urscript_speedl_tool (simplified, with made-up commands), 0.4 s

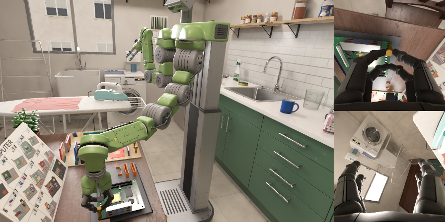R -262 126 1723, -44 62 65, -55 39 -74, 126, tips 18 -74 147, 18 74 147, -18 74 147, -18 -74 147. L -221 558 554, -8 98 16, -91 0 -42, 11, tips 20 13 145, 18 -14 147, -18 -5 143, -18 5 143. Base. Camera 1381, 1 34 94, 100 -4 0

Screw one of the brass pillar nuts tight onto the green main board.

right: speedl(in_tool([0.000, 0.000, 0.000, 0.00, 0.00, 0.00]), a=5)
right: rq_move(0)
right: set_thumb([0.000, 0.000, 0.000])
right: set_index([0.000, 0.000, 0.000])
right: set_middle([0.000, 0.000, 0.000])
right: set_ring([0.000, 0.000, 0.000])
left: speedl(in_tool([0.002, -0.003, -0.003, 0.03, -0.01, 0.16]), a=5)
left: rq_move(254)
left: set_thumb([-0.002, 0.001, 0.001])
left: set_index([0.003, 0.000, 0.000])
left: set_middle([0.000, 0.000, 0.000])
left: set_ring([0.000, 0.000, 0.000])
set_base([0.000, 0.000, 0.000])
